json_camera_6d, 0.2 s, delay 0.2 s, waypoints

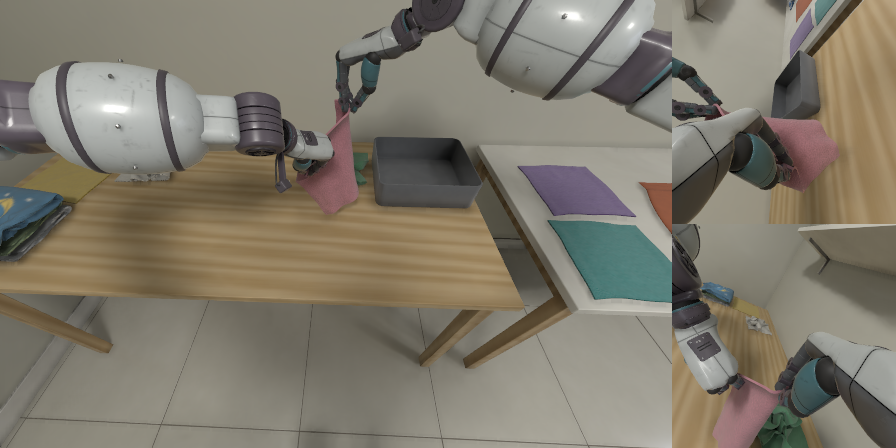R 34 -282 595, -15 57 81, -81 -54 22, 0, tips 18 50 152, 30 64 155, 6 59 152. L -75 -144 663, -25 21 95, -86 41 -31, 0, tips 17 -50 153, 30 -65 155, 4 -64 155. Base. Head 0 49. Camera 1397, 0 -66 -75
{"right": {"position": [0.034, -0.282, 0.595], "rotation": [-0.559, 0.625, -0.545, -0.815, -0.535, 0.222], "gripper": 0.000, "thumb": [0.018, 0.050, 0.152], "index": [0.030, 0.064, 0.155], "middle": [0.006, 0.059, 0.152]}, "left": {"position": [-0.075, -0.144, 0.663], "rotation": [0.451, 0.889, -0.076, -0.857, 0.408, -0.314], "gripper": 0.000, "thumb": [0.017, -0.050, 0.153], "index": [0.030, -0.065, 0.155], "middle": [0.004, -0.064, 0.155]}, "base": [0.000, 0.000, 0.000], "head": [-0.001, 0.851]}

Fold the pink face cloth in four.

{"right": {"position": [0.048, -0.273, 0.600], "rotation": [-0.580, 0.609, -0.541, -0.800, -0.549, 0.240], "gripper": 0.000, "thumb": [0.024, 0.074, 0.141], "index": [0.029, 0.045, 0.146], "middle": [0.007, 0.055, 0.149]}, "left": {"position": [-0.094, -0.160, 0.656], "rotation": [0.448, 0.870, -0.204, -0.880, 0.389, -0.273], "gripper": 0.001, "thumb": [0.025, -0.079, 0.141], "index": [0.029, -0.046, 0.147], "middle": [0.006, -0.052, 0.150]}, "base": [0.000, 0.000, 0.000], "head": [-0.010, 0.850]}
